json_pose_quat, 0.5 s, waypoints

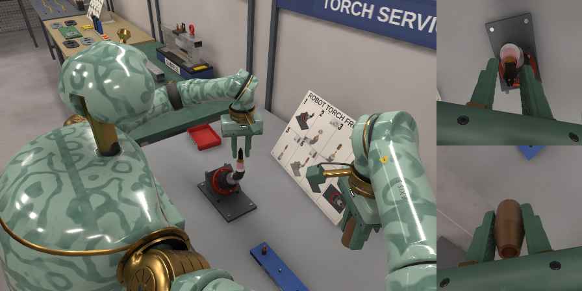R 394 -312 1160, 0 1 -100, 50 87 1, 29. L 441 93 1072, 0 0 -100, -89 45 0, 26. Base. Camera 5 -498 1626, 42 69 -58, 84 -54 -3
{"right": {"position": [0.394, -0.312, 1.160], "rotation": [0.001, 0.257, 0.966, 0.003], "gripper": 0.029}, "left": {"position": [0.441, 0.093, 1.072], "rotation": [0.002, 0.523, -0.852, 0.000], "gripper": 0.026}, "base": [0.000, 0.000, 0.000]}

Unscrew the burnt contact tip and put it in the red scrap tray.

{"right": {"position": [0.394, -0.312, 1.159], "gripper": 0.019}, "left": {"position": [0.440, 0.093, 1.072], "rotation": [0.003, 0.490, -0.872, 0.000], "gripper": 0.000}, "base": [0.000, 0.001, 0.000]}
